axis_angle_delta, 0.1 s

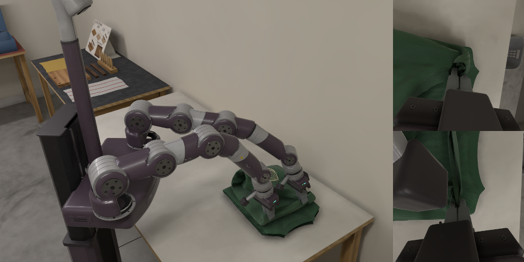R 553 99 84, 19 12 -97, 66 -75 4, 6. L 690 204 78, 32 1 -95, 50 -85 16, 6. Base. Camera 479 -1069 1137, -14 85 -50, 99 13 -6

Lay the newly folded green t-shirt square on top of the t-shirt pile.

right position: 0.8 -0.4 -1.3; rotation: -0.60 -0.80 0.04 0.4; gripper: 0.4
left position: 1.0 -0.3 -1.3; rotation: -0.19 -0.98 -0.03 1.0; gripper: 0.4
base: 0.0 0.0 0.0
